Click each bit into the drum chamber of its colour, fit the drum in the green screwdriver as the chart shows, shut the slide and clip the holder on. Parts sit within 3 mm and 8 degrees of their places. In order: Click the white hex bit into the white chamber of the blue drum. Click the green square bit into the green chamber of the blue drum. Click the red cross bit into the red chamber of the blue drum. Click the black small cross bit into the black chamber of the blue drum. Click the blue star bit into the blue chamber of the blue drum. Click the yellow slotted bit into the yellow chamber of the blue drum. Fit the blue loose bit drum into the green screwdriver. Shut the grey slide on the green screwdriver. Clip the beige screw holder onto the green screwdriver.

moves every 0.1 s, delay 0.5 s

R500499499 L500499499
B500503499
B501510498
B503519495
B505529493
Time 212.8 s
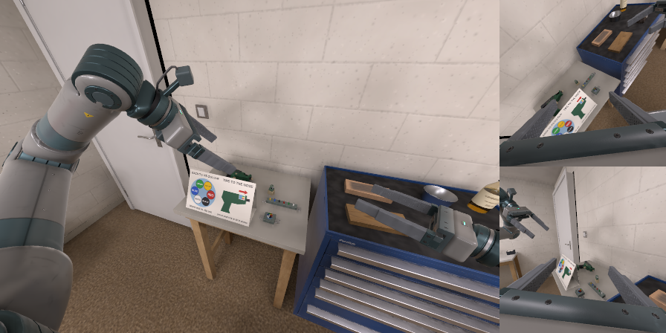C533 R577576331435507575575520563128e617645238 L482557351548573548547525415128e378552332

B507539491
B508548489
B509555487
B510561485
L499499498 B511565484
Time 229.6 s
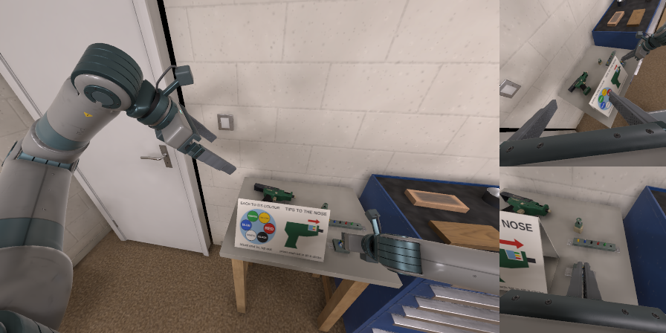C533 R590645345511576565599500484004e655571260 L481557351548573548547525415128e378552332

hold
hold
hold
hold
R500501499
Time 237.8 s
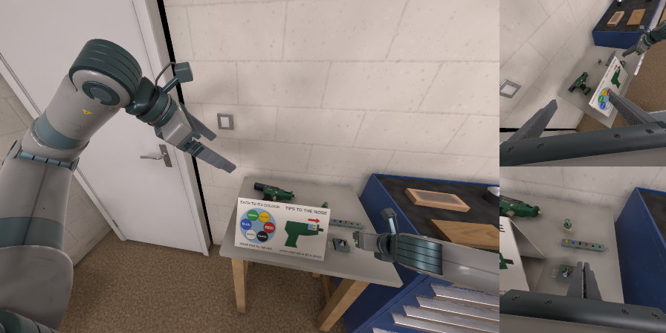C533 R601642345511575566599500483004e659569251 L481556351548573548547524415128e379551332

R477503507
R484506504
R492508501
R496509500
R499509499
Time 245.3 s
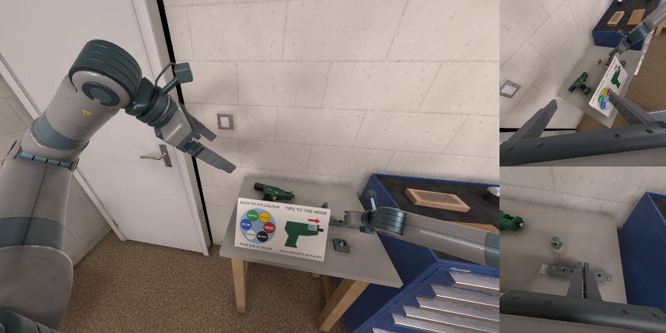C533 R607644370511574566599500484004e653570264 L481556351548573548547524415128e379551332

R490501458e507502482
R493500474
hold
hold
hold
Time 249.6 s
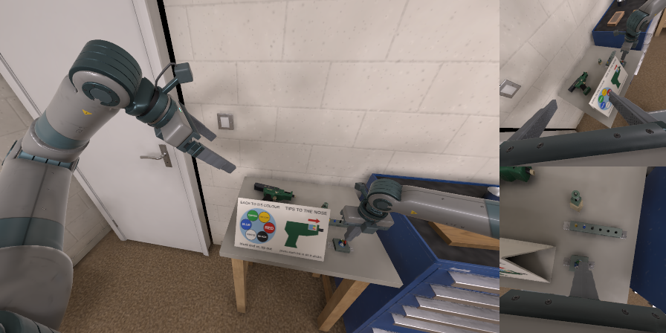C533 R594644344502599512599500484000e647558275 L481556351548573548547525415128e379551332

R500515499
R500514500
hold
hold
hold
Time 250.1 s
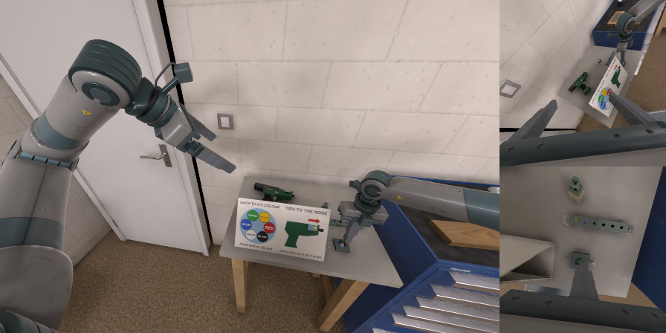C533 R593647344500600500599500484000e644559279 L481556351548573548547525415128e379551332

R500502498
R500496498501500500515
R500488500506500499500
R501481503512500498500
R503481511518500497500
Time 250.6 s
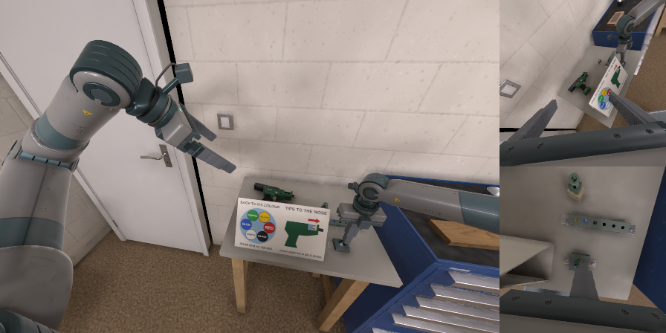C533 R594649345500600500599500484000e644560280 L482556352548573548547525415128e379551333

R507488518521500497500
R508495526523500497500
R510499530523500497500e507508489
R510501531523500496500e506510491 Le500502501
R510501531523500496500e505514491
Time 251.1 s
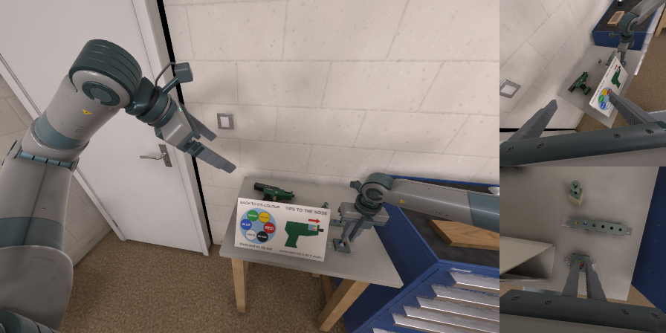C533 R594644346503599513599500484015e647558275 L481556351548573548547524415128e379551332

R509501530523500496500e505518491
R509500530523500496500e504520492
R509503532522500497500
R509506532520500497500
R508512527514500498500
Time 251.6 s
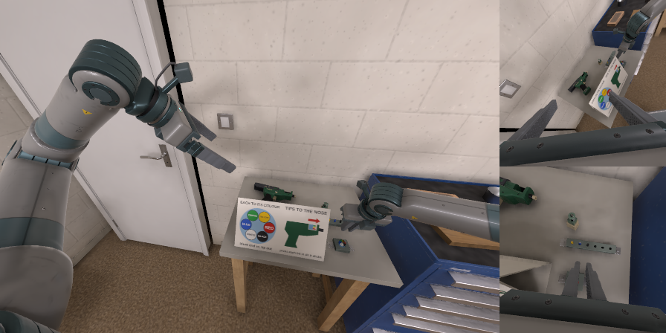C533 R597644357507591540599500483015e650561270 L481556351548573548547524415128e379551332

R505516518
R503514509
R500510503
R500505500
hold
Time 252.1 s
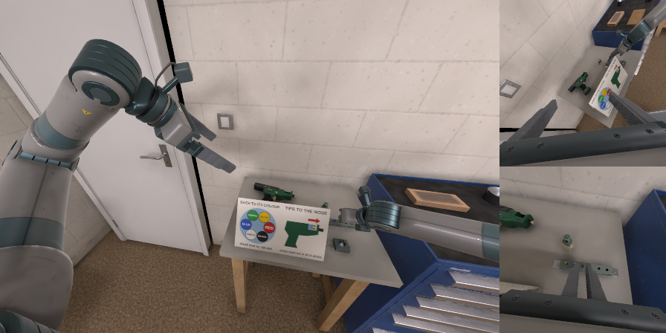C533 R601646370511576564599500483015e650570268 L481556351548573548547524415128e379551332

hold
hold
R500499499500500500485
hold
hold
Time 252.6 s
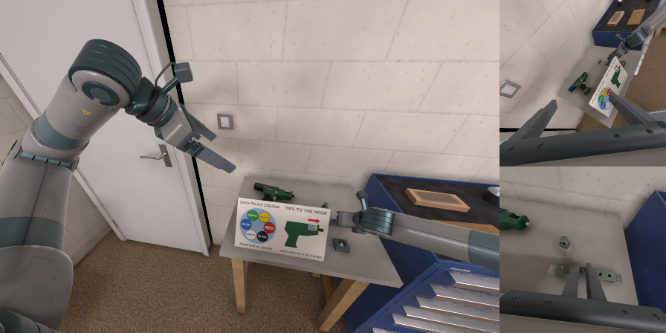C533 R602650373511574566599500483015e649574269 L481556351548573548547525415128e379551332

hold
R500498499
R500495499
R500486497e501490501
R500473495e504482498
R499469483e509480490
R499476464e514489478
R499487446e518497467
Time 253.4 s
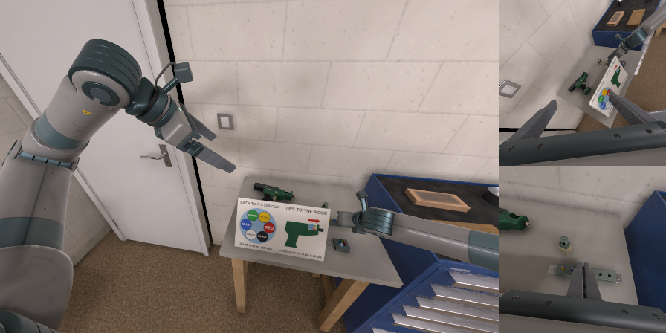C533 R602650373511575566599500483004e649573269 L481556351548573548547525415128e379551332

R499496437e519502462
R499499440e518501463
R499501450
R498501465
R499501480
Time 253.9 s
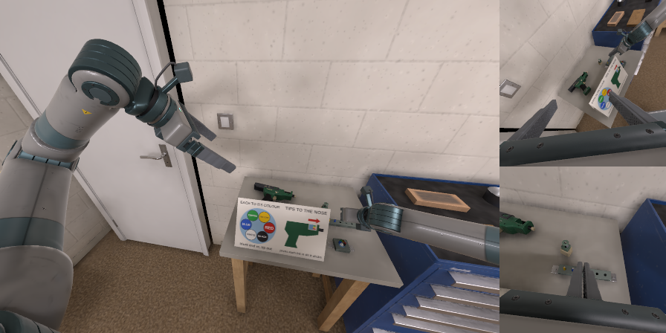C533 R602642366511574566599500483004e654568263 L481556351548573548547524415128e379551332

hold
hold
hold
R492499499
R484499499
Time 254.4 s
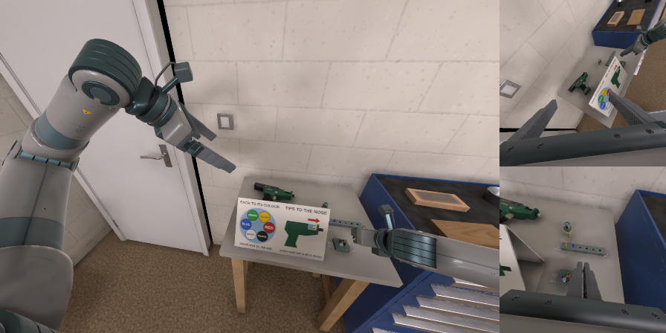C533 R601641346511574566599500483004e659569251 L481556351548573548547525415128e379551333

R477499498
R475500498
R480503498
R487506498e494505512
R494508499e496504507
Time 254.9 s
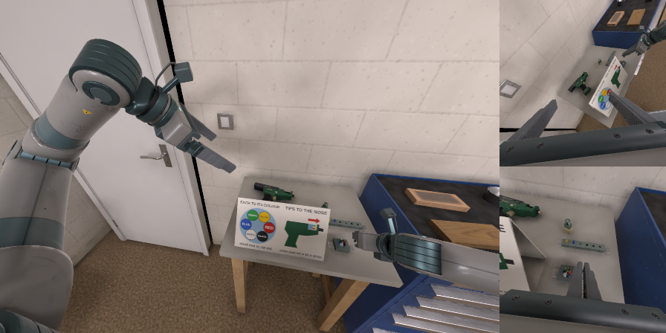C533 R599642345511575566599500483004e658570252 L481556351548573548547525415128e379551333

R497508499
R499508499
R500508499
R500506499
hold
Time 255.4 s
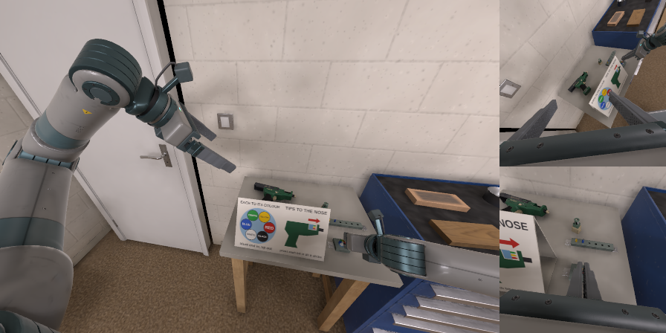C533 R592643344511574566599500483004e656572258 L481556351548573548547524415128e379551332

hold
hold
R500500499500500500511
hold
hold
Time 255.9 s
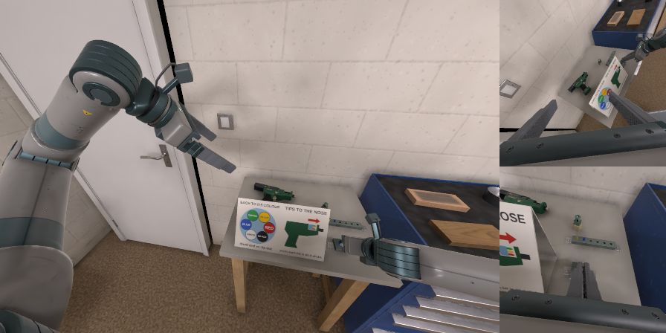C533 R592646345511574566599500483004e655574258 L481556351548573548547525415128e379551332

hold
R500498498497500500500
R500497498492500501500
R500496498486500502500
R500495498481500503500e495473517
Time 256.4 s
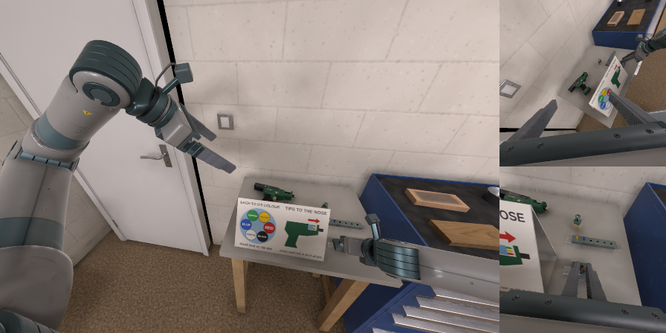C533 R592647344511574566599500483015e655574258 L481556351548573548547524415128e379551332

R499494497478500504500e493470520
R499494497477500504500e491470522
R499494496477500504500
R499495496477500504500
R499496496477500504485
R499498496477500504500
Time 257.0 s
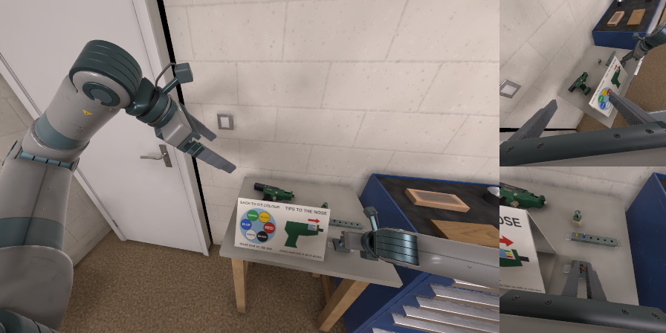C533 R592646344510584554599499483015e654567263 L481556351548573548547525415128e379551333

R499499497478500504500
R499499497479500504500
R499501497483500503500
R499505497
R499510498
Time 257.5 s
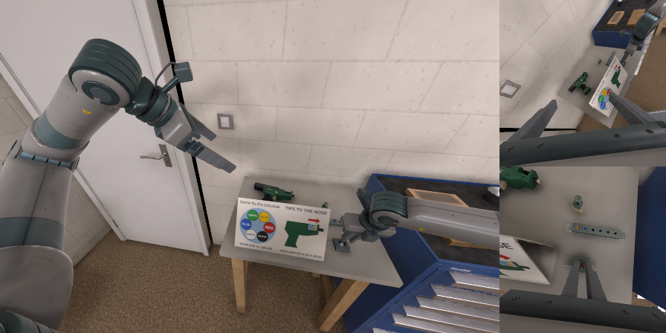C533 R592644343505597524599499483000e649559271 L481556351548573548547525415128e379551332

R500512498
R500513499
R501514498e497506504
R501513499
hold
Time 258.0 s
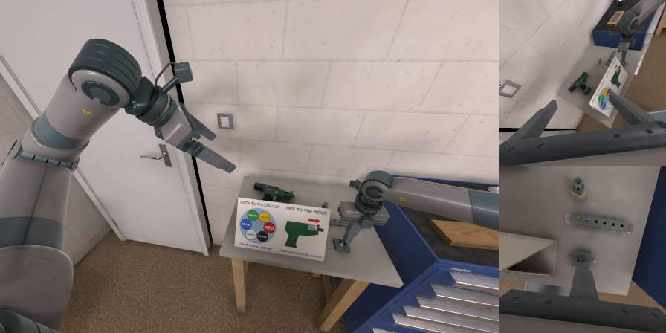C533 R592645342500600500599500484000e645559278 L481556351548573548547524415128e379551332

hold
hold
R500502498
R500496499501500500515
R501488500506499500500
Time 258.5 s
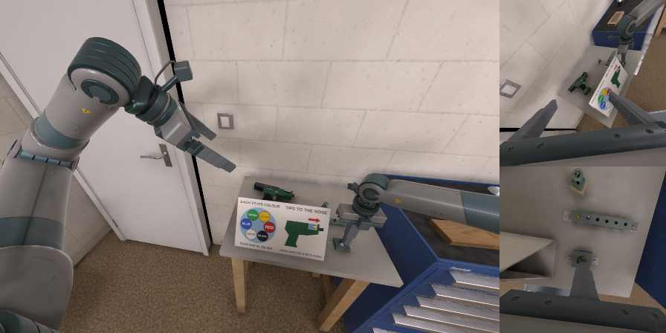C533 R592647343500600500599500484000e644559279 L481555351548573548547525415128e379551333

R501481504512498499500
R502481512518497499500
R503488521521496498500
R504496529523496498500
R504500533523496498500
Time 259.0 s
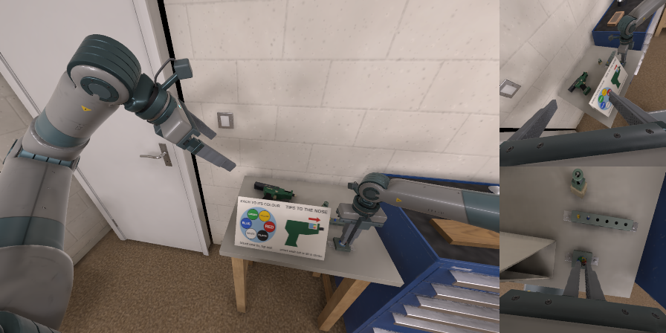C533 R592647342501600501599500484015e645558278 L481554351548573548547524415128e379550333

R504501534523496498500
R504500534523495498500e506514490
R505500533523495498500e505515491
R504500533523495498500
R504503535522496498500
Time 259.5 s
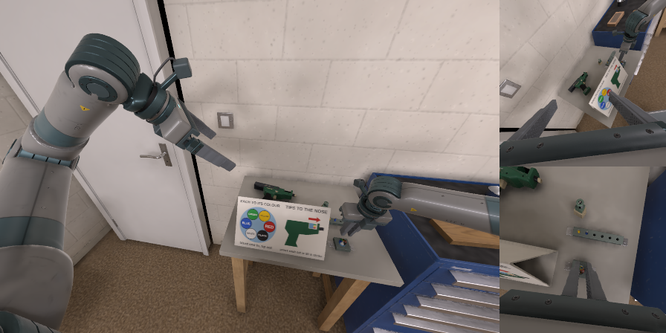C533 R593642351502596529599501489015e649558272 L481554351548573548547525415128e379550333

R503506535521497498500
R503512529515498499500
R501516519
R501515510
R500510504
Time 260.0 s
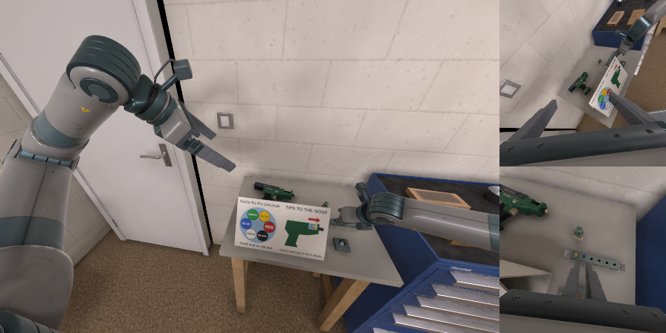C533 R595643365502582557600501495015e651565268 L481554351548573548547525415128e379550333

hold
hold
hold
R500499499500500500485
hold
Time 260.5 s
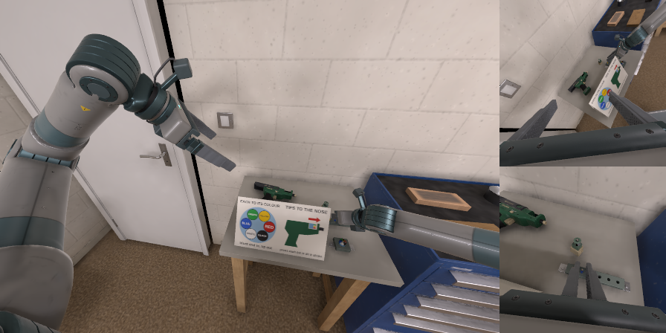C533 R596649373502574567600500497015e650573269 L481554351548573548547524415128e379550333

hold
hold
hold
R500496499
R500492498e500493502
R500479496e503485499
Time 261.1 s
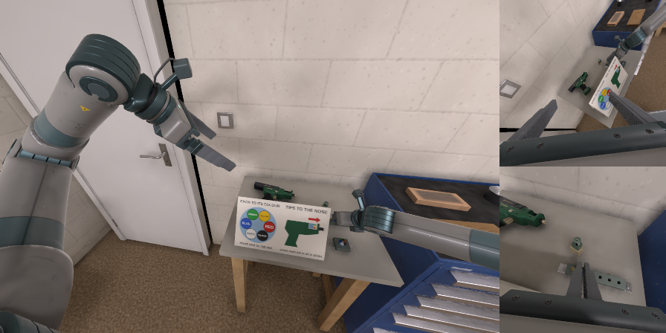C533 R596649374502574567600500497005e650574269 L481554351548573548547525415128e379550333

R501469490e506479495
R505471473
R509481455
R512493441
R512498437e521500453
R510500445
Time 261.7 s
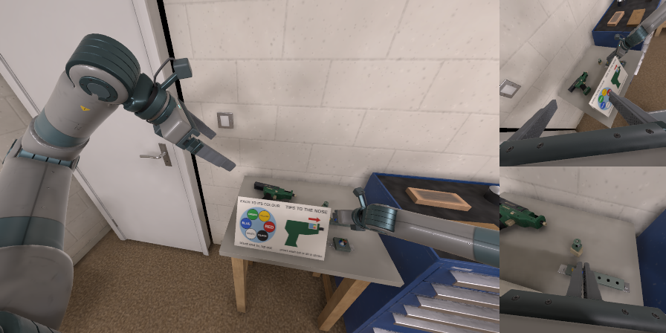C533 R596644373502574567600500497005e650570268 L481554351548573548547524415128e379550333

R508501457
R505501474
hold
R500499495
hold
